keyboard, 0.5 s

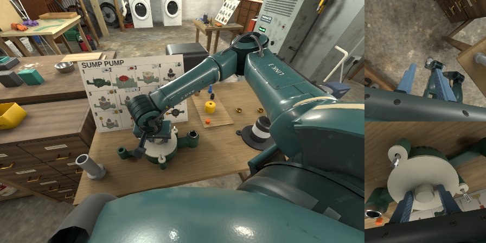R -90 414 297, 0 96 29, -100 -1 3, 50. L -495 221 -15, 0 100 0, 67 0 74, 36. Base. Head -31 47. Camera 486, 0 73 68, 100 0 0

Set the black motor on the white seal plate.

R> d19 r37 w3 e1 z14
